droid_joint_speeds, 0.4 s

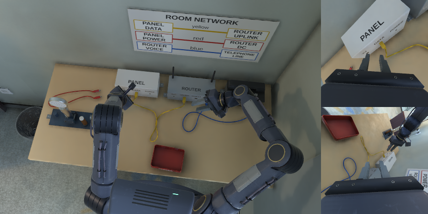R joints 30 39 34 89 11 61 13, 504 -116 240, -4 78 -63, 35 60 72, 29. L joints -23 47 -39 105 91 10 45, 580 229 104, 55 -2 -84, -59 -72 -36, 29. Torso joints 550. Base. Camera -26 -39 1471, 38 6 -92, 13 -99 -1

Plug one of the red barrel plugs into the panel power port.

[0.00, 0.00, 0.00, 0.00, 0.00, 0.00, 0.00, 0.74, -0.04, 0.03, -0.22, -0.10, -0.68, 0.26, -0.05, 0.74, 0.000, 0.000, 0.000, 0.000]
